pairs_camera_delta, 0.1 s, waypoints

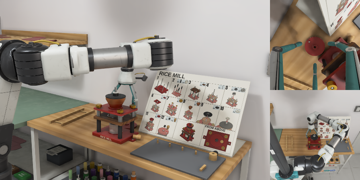R -40 110 1342, -3 98 22, -44 19 -88, 109, tips 0 -61 200, 53 31 200, -53 31 200. Base. Camera 471, 2 -97 -22

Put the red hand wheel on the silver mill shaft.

position x=+0 y=+6 z=+2 rotation rx=+0.1 ry=+0.0 rz=+0.0 grip=+1 thumb thumb_x=+0 thumb_y=+0 thumb_z=+0 index index_x=+0 index_y=+0 index_z=+0 middle middle_x=+0 middle_y=+0 middle_z=+0 | base forward=+0 left=+0 turn_left=+0.0
